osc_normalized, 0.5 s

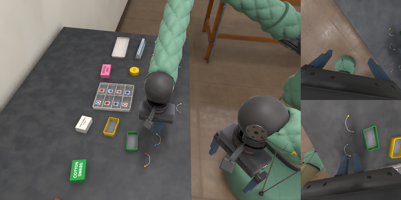R 834 -225 64, 0 0 -100, 77 -63 0, 16. L 789 45 186, 0 0 -100, 0 -100 0, 110. Camera 1123 149 721, -39 -56 -73, -84 53 4

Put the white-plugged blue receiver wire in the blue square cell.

[-0.032, 0.159, -0.017, -0.008, 0.000, -0.015, 0.71, 0.001, 0.004, -0.001, 0.000, 0.000, 0.000, -1.00]
